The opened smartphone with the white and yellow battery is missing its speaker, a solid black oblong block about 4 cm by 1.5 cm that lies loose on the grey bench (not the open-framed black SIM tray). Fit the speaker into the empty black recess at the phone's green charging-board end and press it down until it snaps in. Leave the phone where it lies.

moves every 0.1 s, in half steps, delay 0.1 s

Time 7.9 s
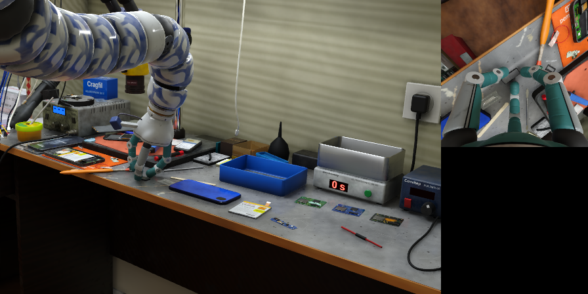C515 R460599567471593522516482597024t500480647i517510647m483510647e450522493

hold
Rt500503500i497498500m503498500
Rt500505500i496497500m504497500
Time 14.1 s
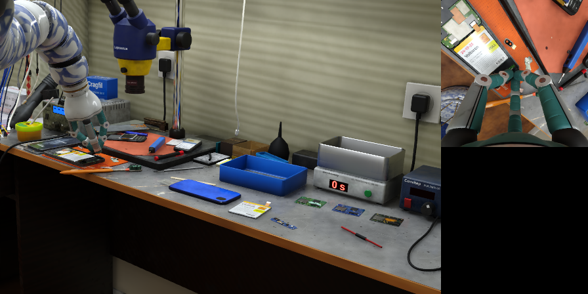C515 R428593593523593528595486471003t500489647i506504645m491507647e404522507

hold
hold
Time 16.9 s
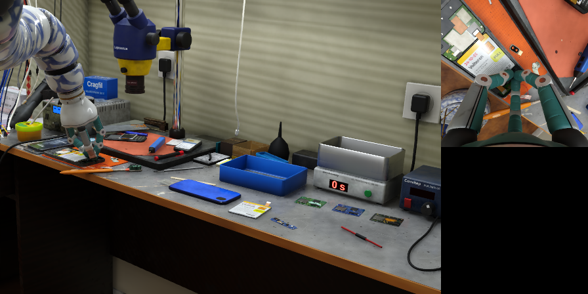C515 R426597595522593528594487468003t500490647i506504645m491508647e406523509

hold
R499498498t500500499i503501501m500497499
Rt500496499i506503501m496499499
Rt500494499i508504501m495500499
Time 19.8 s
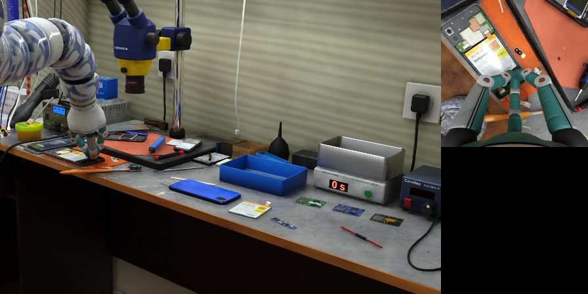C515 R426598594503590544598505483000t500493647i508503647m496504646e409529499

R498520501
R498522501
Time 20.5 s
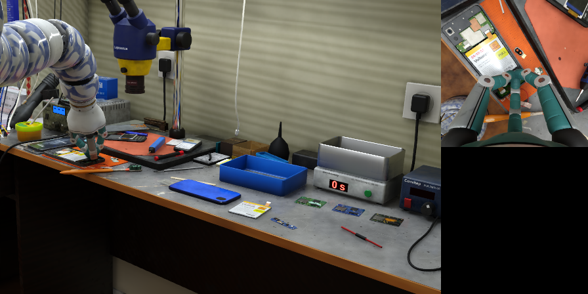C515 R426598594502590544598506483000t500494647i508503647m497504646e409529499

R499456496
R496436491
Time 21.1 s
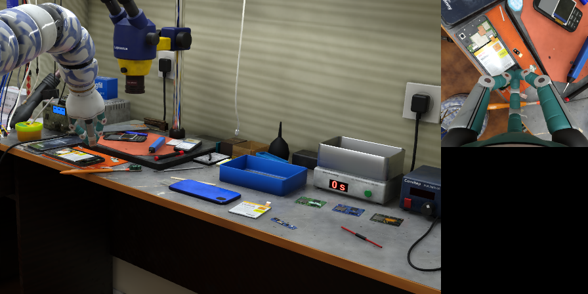C515 R426589593503590543598505483000t500494647i507503647m496504647e405525498

hold
R497476474496500493500t500503498i493497496m506495496
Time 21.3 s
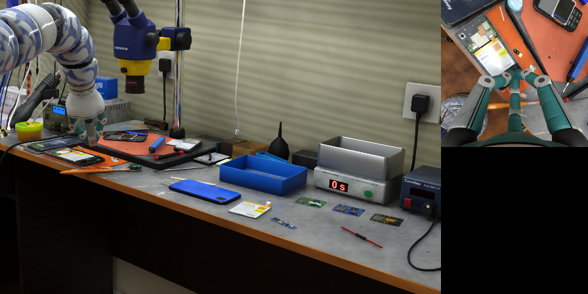C515 R426589593503590543598505483000t500494647i507503647m496504647e405525499

R494454448491500487500t500472506i521513506m478512506
R489434422488500484500t500438504i553531504m445531504
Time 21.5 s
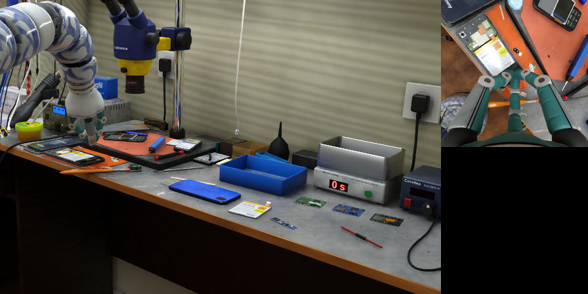C515 R426586590505591542598502483002t500490648i509504648m494504648e401524497

R487430407485502481500t500431500i563537499m436537500
R489430407485502481500t500449494m450529494
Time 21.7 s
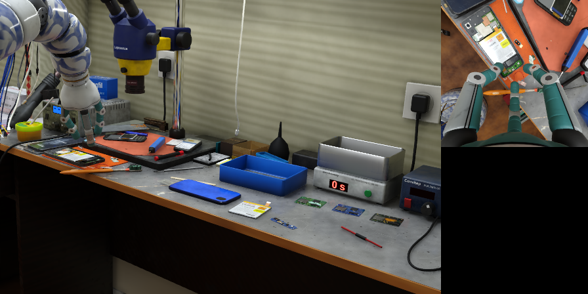C515 R425581583509592539598497483094t500442653i547527654m454527654e393522494

R488436416484502483500t500476493i524514492m475514492
R490446433487502486500i508505496
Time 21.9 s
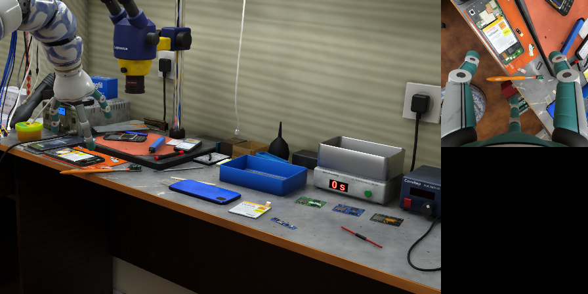C515 R424575576514592536598492483142t500420648i569539648m432540648e387520492

R494458448491502489500
R495472467
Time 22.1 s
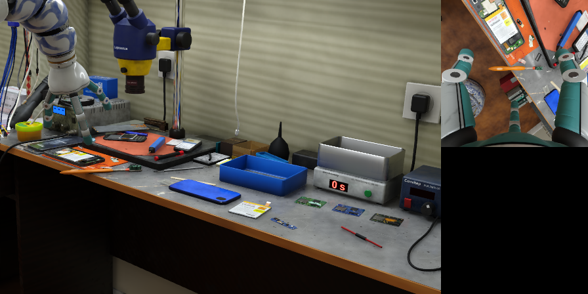C515 R424572571517593533598488483142t500418647i570541647m430541647e383518490

R497484482
R496494493497500497500
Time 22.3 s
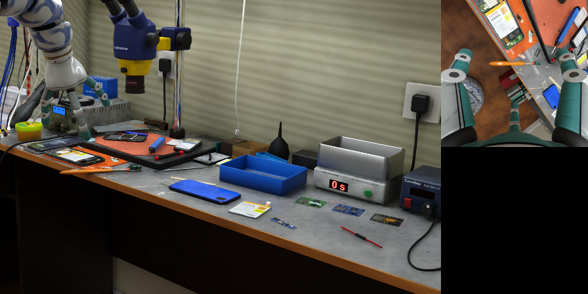C515 R424570570518593532598487482142t500418646i571541647m430541647e381518489

hold
hold
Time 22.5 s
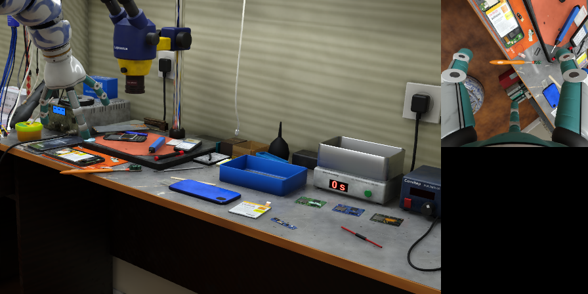C515 R424570569519593531598486483142t500418646i571541647m429541646e381518489

hold
hold
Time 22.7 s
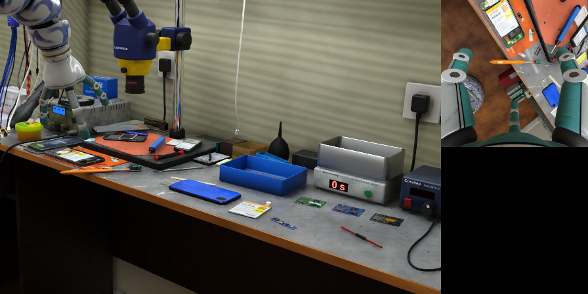C515 R424570569519593531597486483142t500418646i571541647m429541646e381518490

hold
hold
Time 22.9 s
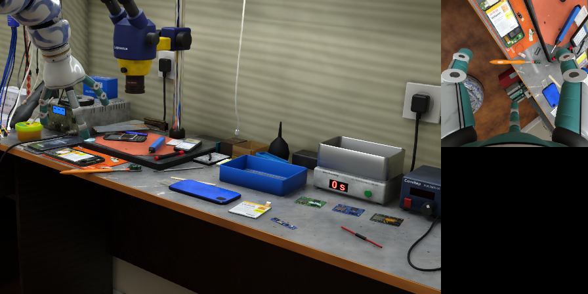C515 R424570569519593531597486483142t500418646i571541647m429541646e381518490

hold
hold
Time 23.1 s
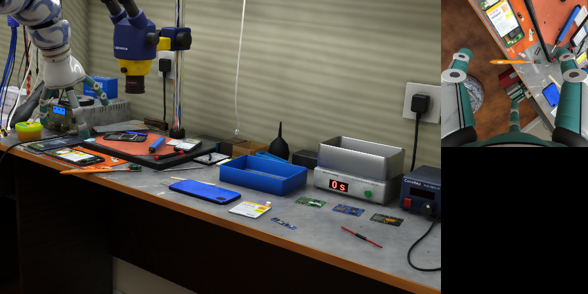C515 R424570569519593531597486483142t500418646i571541647m429541646e381518490

hold
hold
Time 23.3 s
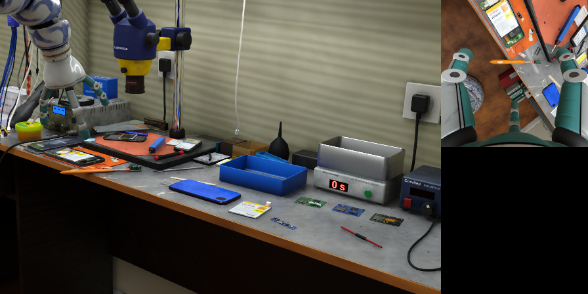C515 R424570569519593531597486483142t500418646i571541647m429541646e381518490

done
